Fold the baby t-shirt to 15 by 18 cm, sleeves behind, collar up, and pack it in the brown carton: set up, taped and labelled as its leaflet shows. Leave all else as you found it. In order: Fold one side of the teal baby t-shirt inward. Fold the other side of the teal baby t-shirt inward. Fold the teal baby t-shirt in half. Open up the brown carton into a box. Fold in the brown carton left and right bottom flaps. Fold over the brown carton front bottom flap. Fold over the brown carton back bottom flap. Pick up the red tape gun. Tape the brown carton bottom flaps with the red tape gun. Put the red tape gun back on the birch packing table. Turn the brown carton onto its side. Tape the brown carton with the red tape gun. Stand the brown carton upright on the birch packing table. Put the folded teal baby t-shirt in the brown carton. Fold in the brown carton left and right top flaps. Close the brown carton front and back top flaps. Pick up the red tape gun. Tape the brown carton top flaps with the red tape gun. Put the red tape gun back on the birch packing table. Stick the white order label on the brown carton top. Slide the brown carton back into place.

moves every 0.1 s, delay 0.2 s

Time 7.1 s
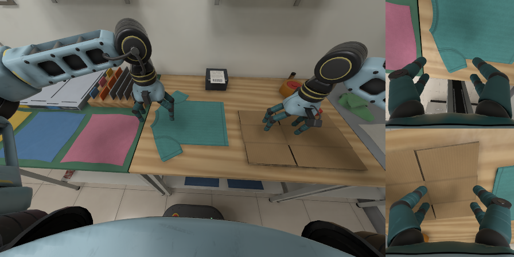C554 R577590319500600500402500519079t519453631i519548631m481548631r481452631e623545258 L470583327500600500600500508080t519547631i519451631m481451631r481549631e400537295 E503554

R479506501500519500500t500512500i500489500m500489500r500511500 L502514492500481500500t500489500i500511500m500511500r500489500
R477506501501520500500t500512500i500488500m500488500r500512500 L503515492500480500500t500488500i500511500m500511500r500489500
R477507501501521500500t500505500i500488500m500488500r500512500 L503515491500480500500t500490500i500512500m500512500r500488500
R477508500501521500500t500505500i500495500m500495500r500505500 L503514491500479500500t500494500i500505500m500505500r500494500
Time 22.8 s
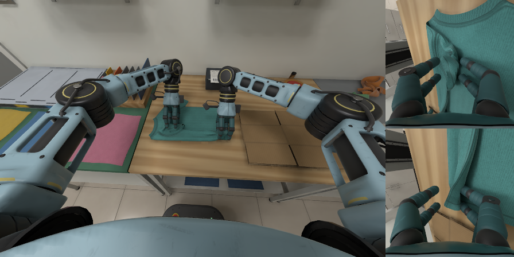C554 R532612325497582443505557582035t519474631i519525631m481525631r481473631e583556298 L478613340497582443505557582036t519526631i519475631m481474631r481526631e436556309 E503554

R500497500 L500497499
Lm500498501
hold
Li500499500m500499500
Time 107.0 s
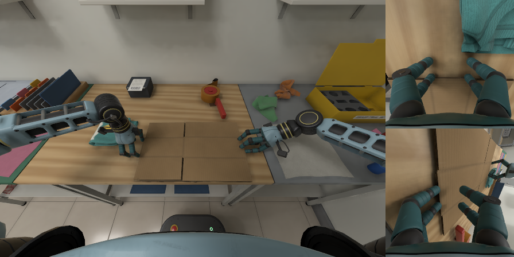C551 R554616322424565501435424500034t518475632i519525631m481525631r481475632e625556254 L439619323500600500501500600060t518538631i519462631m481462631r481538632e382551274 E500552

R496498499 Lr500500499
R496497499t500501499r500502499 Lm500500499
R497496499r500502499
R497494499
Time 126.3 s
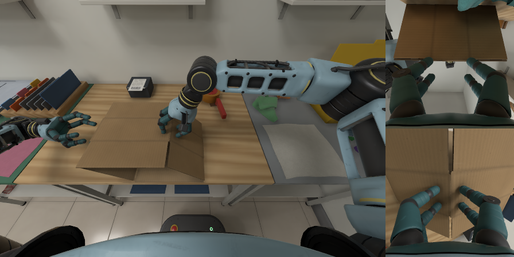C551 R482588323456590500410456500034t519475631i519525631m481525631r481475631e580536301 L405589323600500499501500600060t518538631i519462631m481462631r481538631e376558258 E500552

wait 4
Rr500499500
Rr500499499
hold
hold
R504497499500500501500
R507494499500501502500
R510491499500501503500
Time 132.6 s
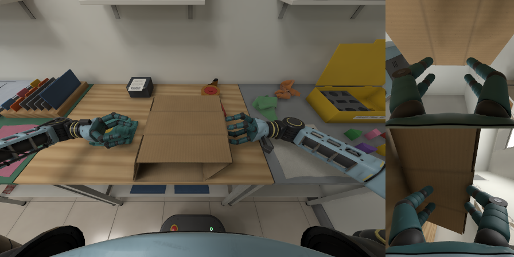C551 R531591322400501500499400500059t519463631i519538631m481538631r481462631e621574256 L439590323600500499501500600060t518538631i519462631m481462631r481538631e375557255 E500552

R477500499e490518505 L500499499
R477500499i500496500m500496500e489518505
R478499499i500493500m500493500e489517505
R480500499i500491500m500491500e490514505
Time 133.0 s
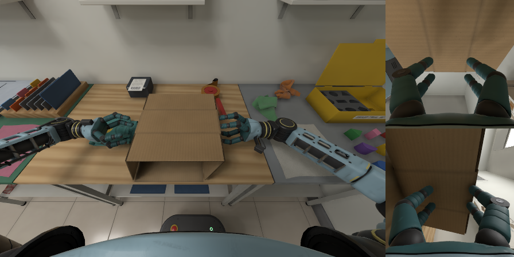C551 R525591323400500500500400500064t519463631i519543631m481543631r481462631e618579258 L440590323600500499501500600060t518538631i519462631m481462631r481538631e375557255 E500552

R483500499i500490500m500490500e491512505
R486501499i500489500m500489500e492511504
R490501499i500487500m500487500
Ri500486500m500486500
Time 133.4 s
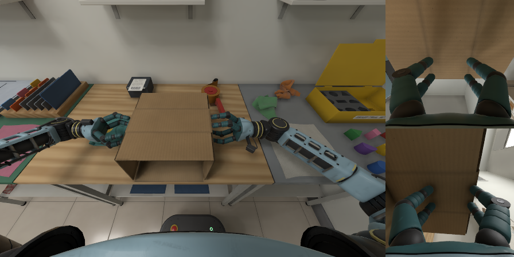C551 R518590323400499500501400500065t519463631i519544631m481544631r481462631e615584259 L440590323600500499501500600060t518538631i519462631m481462631r481538631e375557255 E500552

Rt500501500i500493500m500493500r500502500
Rt500506500i500490500m500490500r500509500
Rt500511499i500483499m500483499r500516498
Rt500514498i500478498m500478498r500519497
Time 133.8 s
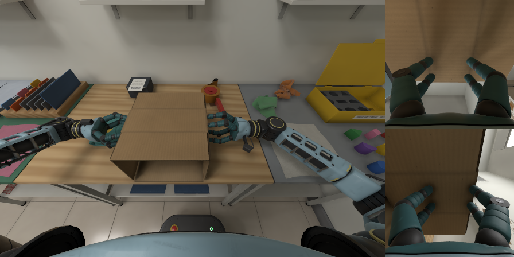C551 R516590323400500500500400500065t519462631i519543631m481543631r481462631e614585260 L440590323600500499501500600060t518538631i519462631m481462631r481538631e374557256 E500552

Rt500508499i500482499m500482499r500512498
Rt500501500i500488499m500488499r500501500
Rt500495501i500492500m500492500r500493502 L499500500
Rt500493501i500494500m500494500r500491502
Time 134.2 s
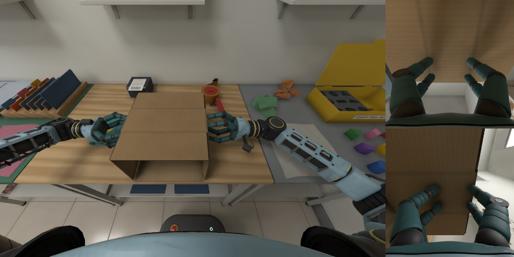C551 R515589323400500500500400500052t519474630i519542631m481542631r481479629e614586260 L440590323600500499501500600060t518538631i519462631m481462631r481538631e375557256 E500552

Rt500493501i500496500m500496500r500491501 L499500500
Rt500494501i500496500m500497500r500492501
Rt500495501i500497500m500497500r500493501 L500500500
Ri500497500m500497500r500494501
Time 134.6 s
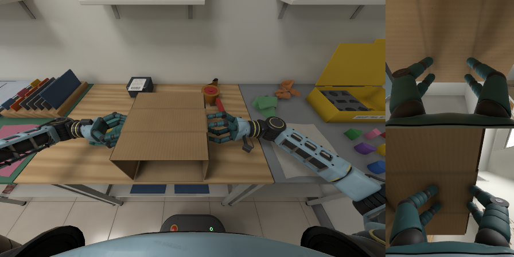C551 R515590323400500500500400500058t519469630i519543631m481543631r481473630e614585260 L439590323600500499501500600060t518538631i519462631m481462631r481538631e375557256 E500552

Ri500497500m500497500
Rt500497500i500497500m500498500r500496500
R499501499i500498500 L502500499
R498501499r500497500e496506499 L503500499
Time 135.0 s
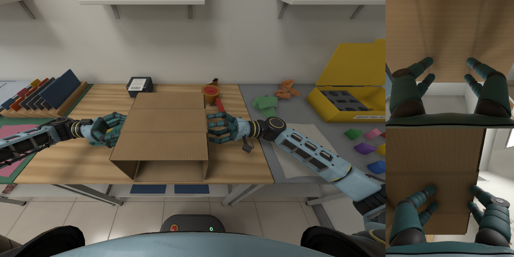C551 R515590323400500500500400500062t519466631i519545631m481545631r481467631e614585259 L439590323600500499501500600060t518538631i519462631m481462631r481538631e375557256 E500552

R498500499e495508499 L504499499
R498499499t500498500i500497500m500497500r500498500 L505499499
R498498499i500497500m500497500 L505499499
R498498499 L505499499
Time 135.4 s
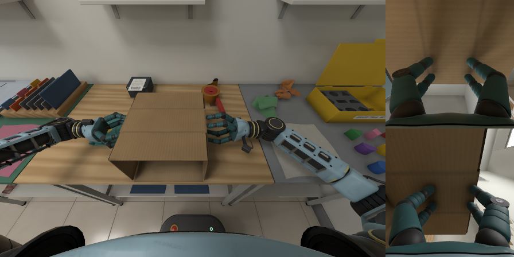C551 R515590323400500500500400500062t519464631i519543631m481543631r481465631e613587259 L440590323600500499501500600060t518538631i519462631m481462631r481538631e375557255 E500552

R497498499t500501500i500497500m500497500r500501500 L505500499
R497498499i500497500m500497500r500502500 L506500499
L507500499m500501500
R496498498 L507500499499500500500r500500501
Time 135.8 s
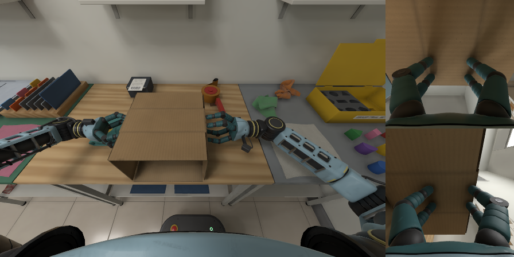C551 R515590323400500500500400500062t519463631i519541631m481541631r481464631e613587259 L441590323600500499501500600060t518538631i519462631m481461631r481538631e375557256 E500552

hold
Lt500500501
hold
Ri500498500
Rm500498500 L507500499500500500500
Rr500501500
hold
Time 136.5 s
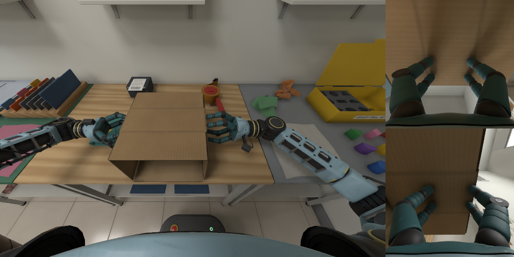C551 R515589323400500501500400500062t519463631i519541631m481541631r481464631e613587259 L441590324600500500500500600060t518538631i519462631m481461631r481538631e375557256 E500552

Rt500501500i500499500 Lm500502500
R496500499m500499500 L506499499t501500500i500499501
R497500499 L505499499
R498500499
Rr500500501 L504500498
R498499498 L503500498m500501500
R498499498i500500501 Lm500499500
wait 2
R499498499t500499500i500497500m500498500r500498500 L504498499t499500500i500499500
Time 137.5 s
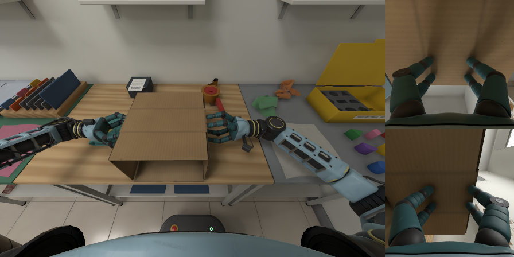C551 R515589323400500501500400500061t519463631i519540631m481540631r481464631e613587259 L441590323600500500500500600060t519538631i519462631m481462631r481538631e375557255 E500552

R499497500 L505497500
R500496500i500497500r500498500 L505496500
R500495500r500499500 L506494501r500501500
R501490502497500500500i500498500e498501502 L506490502497500500500
R501486503494500500500e497502503 L506486503493500500500
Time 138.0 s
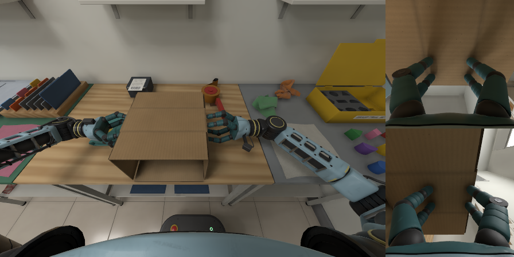C551 R515589323400500500500400500060t519462631i519538631m481539631r481462631e613587259 L441590324600500500500500600060t518538631i519462631m481462631r481538631e375557255 E500552

R501482505490500501500t499500500 L507482504489500500500
R502481506487500501500 L507481506486500500500
R502480508485500501500r500501500 L507480507484500500500
R503481508483500500500t500500501 L508481508483500500500
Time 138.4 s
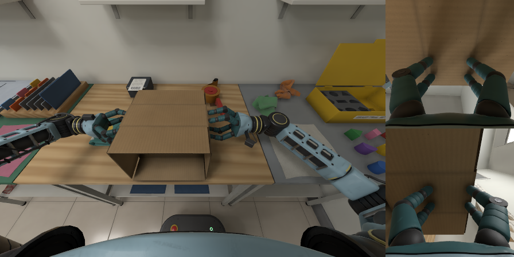C551 R516585325400500500500400508060t519462631i519538631m481538631r481461631e613587259 L442586325600500500500508600060t518538631i519462631m481462631r481538631e375556255 E500552

R503482509482500500500m500499501 L508481508482500500500
R503482509481500500500i500499501e497498508 L508482508481500500500r500501499
R503483509481500500500i500500501 L508483508480500499500
R503484509481500500500t500501500 L508484508480500499500t501500500
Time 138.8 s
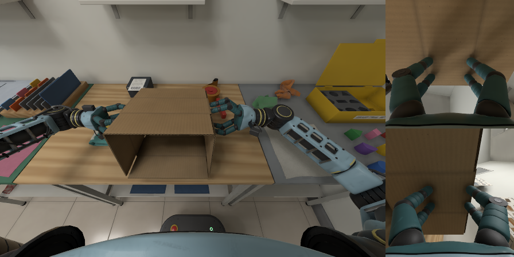C551 R518579328400500500500404526059t518461631i519537631m481538631r481461631e613585262 L444580328600501500500527596060t518538631i519462631m481462631r481538631e375555256 E500552

R503487509480500500500i500501500m500501500e497499508 L508486508480500499500
R503488508480501500500e496501507 L508487508480500500500r500500501
R503490508480501501500t500501500i500501500 L508489508480500500500
R503491508481501501500t500501500i500501500 L508491508480500500500
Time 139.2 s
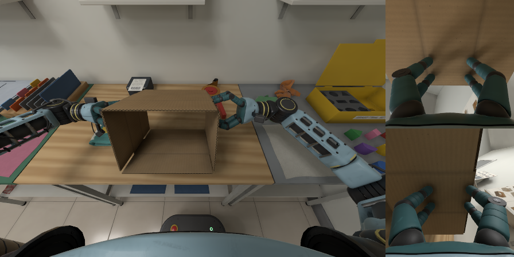C551 R519574331400500500500412547059t518461631i519537631m481538631r481461631e612584264 L445575331600500500500547588060t519538631i519462631m481462631r481539630e375555258 E500552

R503493508481500501500 L509493508480500500500m500500501r500499500
R503495508481500500500t500501500i500501500 L509494508481500500500e503496510
R503498507480500500500i500501500e495502506 L508497507480500500500
R503500507480500500500i500501500 L508499507480500500500t499500499i500501500
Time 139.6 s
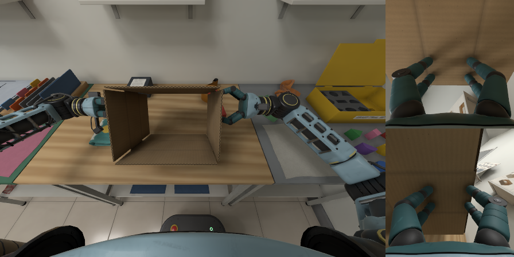C551 R521572334400500500501424565059t518462631i519538631m481538631r481461631e612583266 L447573334600501499500565576060t519538631i519461631m481462631r481539631e376555261 E500552

R503502506480500500500 L508501506480500500500
R503504506481500500500 L508503506480500500500t499500500
R503506506481500500500i500501500e496502505 L508506506480500500500
R503508506481500500500m500499500e494506504 L508507506480500500500t500500501
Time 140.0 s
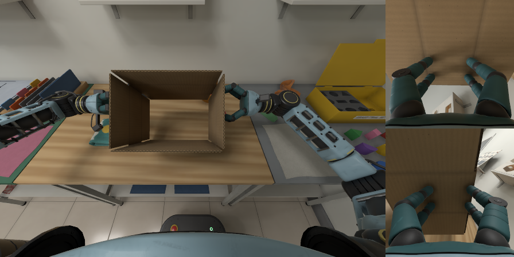C551 R523572336400500501501440580059t518462631i519538631m481539631r481461631e611584268 L449573336600500499500580560060t518538630i519462631m481462631r481538631e377554264 E500552

R503509506480500500500e494506504 L508509505480500500500
R503511505480500499500 L508510505480500501500t501500500
R503513505480500499500t500500499 L508512505480500501500
R503514504480500500500i500499500 L508514504480500500500m500500499
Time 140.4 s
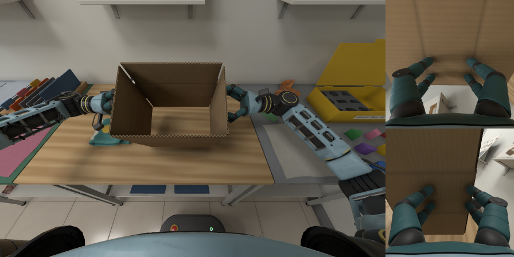C551 R524575339400499501501459591060t518462631i519538631m481539631r481461631e610584268 L450575338600500499500591540060t518538631i519462631m481462631r481538631e378554266 E500552

R503516503481500500500i500499500 L508516504481500500500
R502517503481500500500e493509501 L508517503481500500500
R502519502482500500500t500500501 L507518503482500500500m500499500
R502519502484500500500m500498500 L507518502484500500500
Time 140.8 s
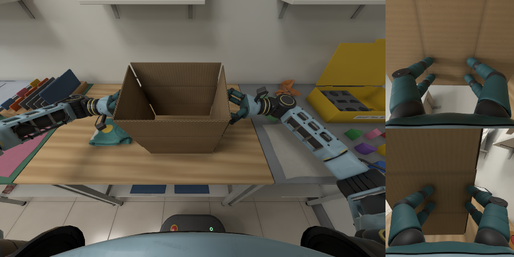C551 R526579341400500501501480598060t518462630i519538631m481539631r481461631e609585269 L452580340600500499500598520060t519538631i519462631m481463631r481538631e380555269 E500552

R502516502488500500500 L507516502488500500500
R502513501492500500500 L507512501492500500500t500499500
R501508501495500500500 L506508501495500501500t500499501i500499500
R500505500 L506504501r500499501
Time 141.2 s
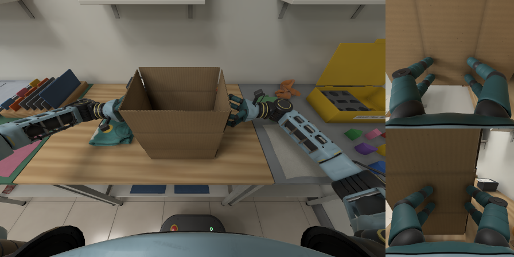C551 R527585342400500501501497600060t518462631i519538631m481538631r481461631e607587269 L453585341600500499500600503060t519539631i519462631m481462631r481538631e382557272 E500552

R500503500i500501500 L505503500
R500502500 L505502500t499498500
hold
hold
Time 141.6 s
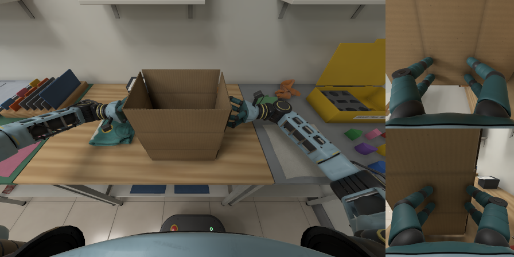C551 R528587342400500501501500600060t518462631i519538631m481538631r481462631e607588269 L454587342600501499499600500060t519538632i519462631m481462631r481538631e382557273 E500552

Lr500500499
Lm500500501
L503499499
Rt501500500
Lt501500500m500501500
R498501499 L503501499
R498502499 L503502499t501501500
R498502499 L503503499500500500500
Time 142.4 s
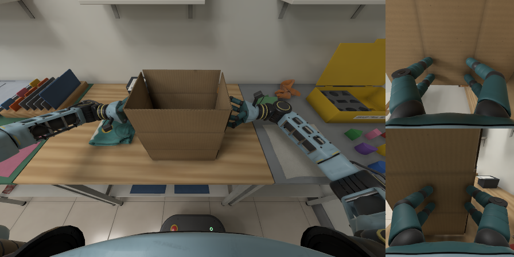C551 R528588342400500501501500600060t519462631i519538631m481538631r481462631e607588269 L454588342600500499500600500059t518537631i519462631m481462631r481538631e383557273 E500552

R498502499i500501501m500499501
hold
Rt499500500 Li500501500
L503501499t500502500
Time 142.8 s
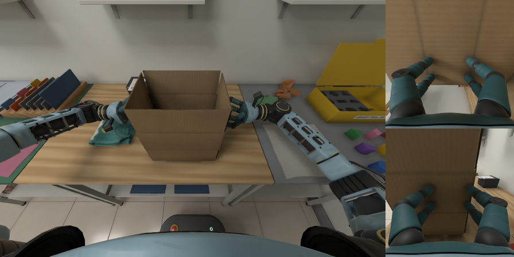C551 R528588343400500501501500600060t519462631i519538631m481538631r481462631e607588269 L454588342600500499500600500060t519537631i519461631m481462631r481538631e383558274 E500552

Ri500501500
hold
Rt500505500i500496499m500495499r500505500 Lt500496500i500506500m500506500r500495500
R500500499 L500500499t500495500i500505500m500505500
R504500499 L497500499i500505500r500495500
R508499499t500505500i500495500m500495500r500505500 L493500498t500495500i500505500m500505500r500495500
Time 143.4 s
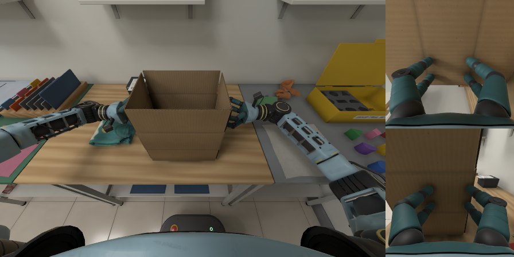C551 R528589343400500501501500600058t518463631i519537631m481537631r481463631e607588269 L454589342600500499500600500058t519536631i519463631m481462631r481536631e383558274 E500552

R512499498t500505500i500495500m500495500r500505500 L489499498t500495500i500505500m500505500r500495500
R513499495t500505500i500495500m500495500r500505500 L488499495t500495500i500505500m500505500r500495500
R512499492t500505500i500495500m500495500r500505500 L488498493t500495500i500505500m500505500r500496500
R510498488t500505500i500495500m500495500r500505500e504502490 L490498489t500495500i500505500m500505500r500496500
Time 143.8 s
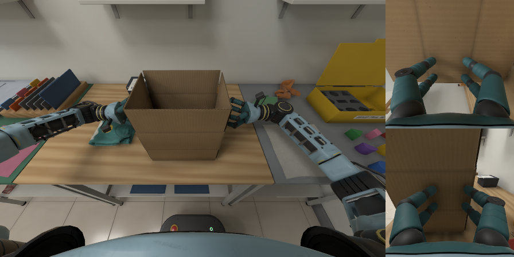C551 R531588342400500501501500600047t518469631i519532631m481531631r481468631e607588268 L452589342600500499500600500046t519530631i519468631m481468631r481530631e382558273 E500552

R509498486t500505500i500495500m500496500r500505500e504503488 L491498487t500495500i500505500m500505500r500496500
R507497485t500505500i500495500m500495500r500505500 L493498486t500495500i500505500m500505500r500496500
R505498486t500505500i500495500m500496500r500505500 L495498487t500495500i500505500m500505500r500496500
R503498490t500505500i500495500m500496500r500505500 L497498491t500495500i500505500m500505500r500496500
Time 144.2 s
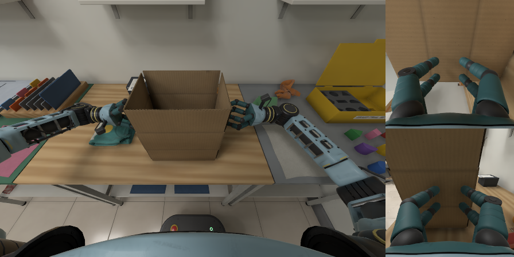C551 R534588339400500501501500600035t518475631i519527631m481526631r481474631e609588265 L449588339600500499500600500034t519524631i519474631m481473631r481526631e381557270 E500552

Rt500505500i500495500m500496500r500505500 Lt500495500i500505500m500505500r500496500
Rt500505500i500495500m500496500r500505500 Lt500495500i500505500m500505500r500501500
Rt500505500i500495500m500496500r500505500 Lt500495500i500505500m500505500
Rt500505500i500495500m500496500r500505500 Lt500495500i500505500m500505500
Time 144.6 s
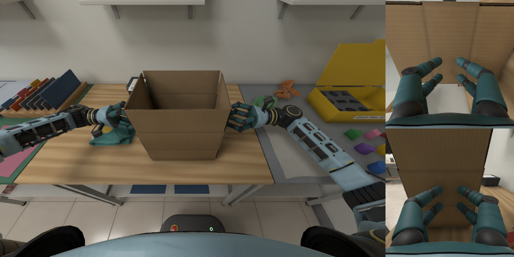C551 R535588336400500501501500600024t518481631i519521631m481521631r481479631e611588262 L447588336600500499500600500023t519518631i519479631m481479631r481522631e379557268 E500552

Rt500505500i500495500m500496500r500505500 Lt500495500i500505500m500505500
Rt500505500i500495500m500496500r500505500 Lt500495500i500505500m500505500
Rt500504500i500495500m500496500r500505500 Li500505500m500505500
Ri500495500m500496500r500505500 Li500505500m500505500
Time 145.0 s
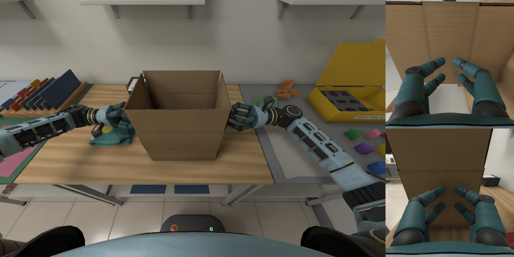C551 R535588336400500501501500600012t518487631i519516631m481517631r481485631e611588262 L447588336600500499500600500011t519512631i519485631m481484631r481524631e379557268 E500552

R501495499i500496500m500499500e499496501 L500495499t500494498i500509497m500509497r500490498e501494502
R501488499t500507497i500490496m500490496r500510496e499490501 L500488499t499500500i500501500m500501500r500499500e501487502
R500480499t500501500i500499500m500500501r500501500e499481501 L501479499t500501500i500500501m500501500r500496500e501479502
R500473498t500503499i500495498m500495499r500505498e499475502 L501472498r500497501e500474501
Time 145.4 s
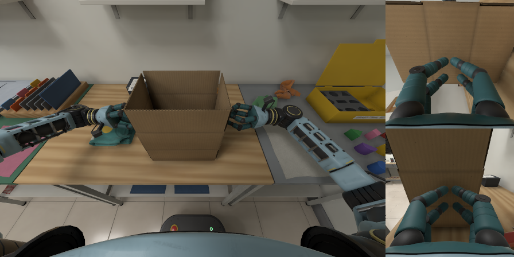C551 R535588336400500501501500600004t518490631i519510631m481513631r481490631e611588262 L447588336600500499500600500000t519507630i519492630m481491630r481521630e379557268 E500552

R500466498t500497502i500502502m500502502r500497502e500471502 L500465498r500497501e500470500
R500466499t500498501m500499501e500471502 L500466499r500496501e500470500
R500468499i500502501e500472502 L500469499r500496500e500472501
R500473499e499474502 L501474499r500495500e501474502
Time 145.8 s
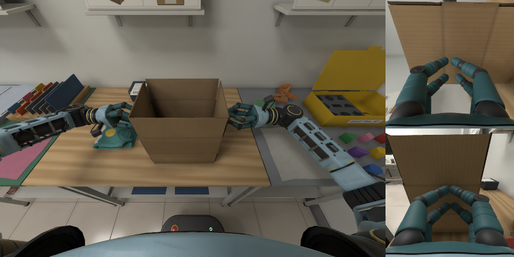C551 R535587336400500501501500600000t518492631i519508630m481510630r481493630e611589262 L447587336600500499500600500003t519509631i519490632m481491631r481518631e379557267 E500552

R501474499e499474501 L501474499r500495500e501475502
R501473499r500499500e499473501 L500472499r500495500e501473501
R500472499e499472501 L500472499t500494497i500510495m500509496r500491496e501473501
R500472498e499472502 L500471499t500500501i500500499m500500501r500497500e501472502
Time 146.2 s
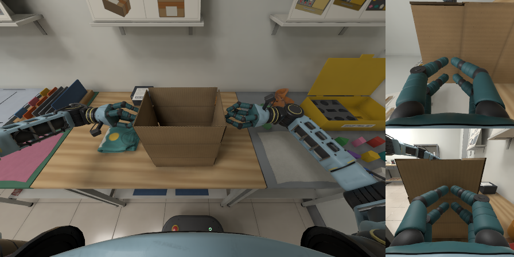C551 R535586336400500501501500600002t518491631i519509631m481510631r481491631e611589262 L448586336600500499500600500003t519509631i519490632m481491631r481513631e379557267 E500552

R500471498e499472502 L500472499t500501501i500499500e501472502
R500471499e499473501 L500471499e501472502
R501473499e499473502 L500473499e501473502
R500478499e498475501 L501477499m500499500e502475503
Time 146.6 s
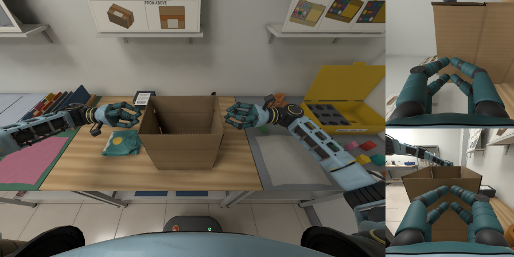C551 R535586336400500501501500600002t518491631i519509631m481510631r481490631e611589262 L447586336600500499500600500001t519509631i519492630m481492631r481509631e379557267 E500552

R500485499e498481501 L501485499e502481503
hold
hold
hold
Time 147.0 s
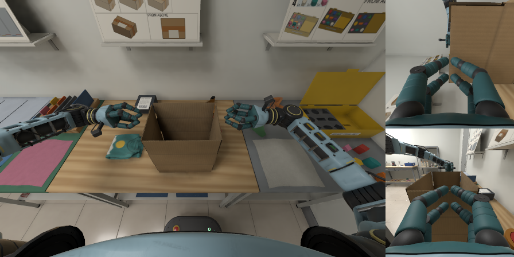C551 R535588336400500501501500600002t518491631i519509631m481510631r481490631e611588262 L448588336600500499500600500002t519509631i519491631m481491631r481509631e379557268 E500552

hold
R501499498503499499500 L500499498500500501500
R500499498506498498500 L500499498500500502500
R500500498509497497500 L501499498500500503500
R499500499511497497500 L501500499500500504500
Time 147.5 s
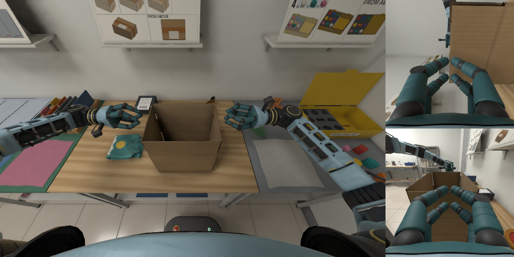C551 R535588336400500501501499600002t518491631i519509631m481510631r481490631e611588262 L448588336600501499499600500002t519509631i519491631m481491631r481509631e379556268 E500552

R500501499513496496500 L501501499500500505500
R499501499515496496500 L501501499500500506500
R499501499518495495500 L502500498500500506500
R499501499520494495500 L502500498501500507500
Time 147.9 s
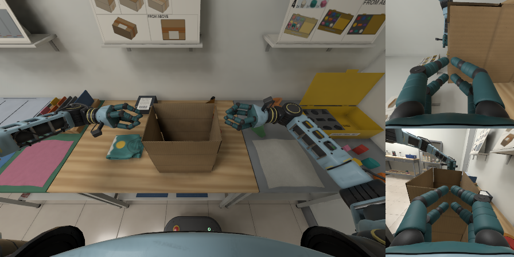C551 R535589336400504497496486599002t518491631i519509631m481510631r481490631e610588263 L448589336600505499495600500002t519509631i519491631m481491631r481509631e379556267 E500552

R499501498521494494500 L502501498500500507500
R499501499521494494500 L501501499500500508500
R499501499521494493500 L502502499500500508500
R499501499522494493500 L502501499500500508500
